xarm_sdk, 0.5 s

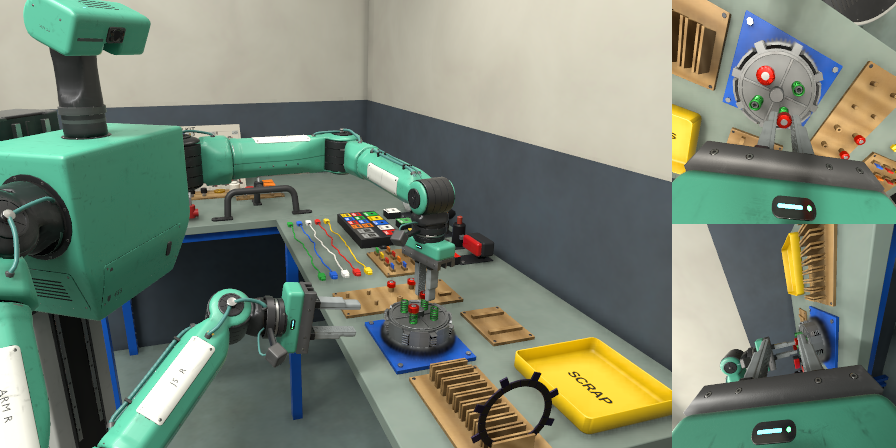R 534 5 146, 85 50 -16, -14 -8 -99, 40. L 643 224 104, 0 0 -100, -72 69 0, 21. Base. Camera 714 -750 585, -25 91 -33, 97 26 0
right.set_servo_cartesian([534.2, 4.9, 145.8, -99.4, -0.1, -59.4])
right.set_gripper_position(313)
left.set_servo_cartesian([643.2, 224.4, 103.9, 180.0, -0.1, -133.6])
left.set_gripper_position(160)
base.move(0.0, 0.0, 0.0)

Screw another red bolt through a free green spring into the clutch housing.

right.set_servo_cartesian([534.5, 4.7, 146.9, -99.3, -0.1, -59.4])
left.set_servo_cartesian([642.5, 223.8, 103.7, 180.5, -0.1, -191.7])
left.set_gripper_position(114)
base.move(-0.1, -0.2, 0.0)
